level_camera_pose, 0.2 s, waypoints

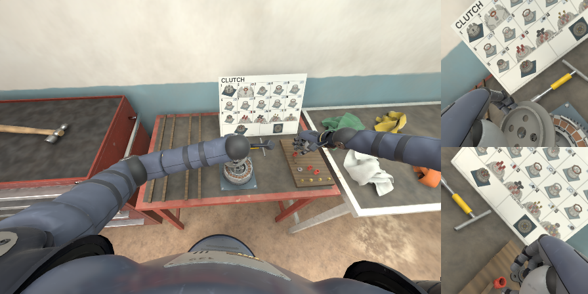R 360 602 415, 0 100 -1, -33 1 94, 14, tips 15 27 125, 15 67 126, 6 44 74, -10 40 66, -22 39 60. L 54 551 359, 0 100 0, 7 0 -100, 77, tips 15 -1 125, 24 -93 125, 6 -93 125, -10 -43 56, -22 -42 51. Base. Camera 1475, 0 82 58, 100 0 0
R590650354500600499467501594014t500500500i500500500m500500500r500500500l500500500 L513638340500600500507500400077t500500500i500500500m500500500r500500500l500500500 B500500500

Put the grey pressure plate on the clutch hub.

Ri499500500 L517639334500600500507500400062t503469498i498516500m500515499
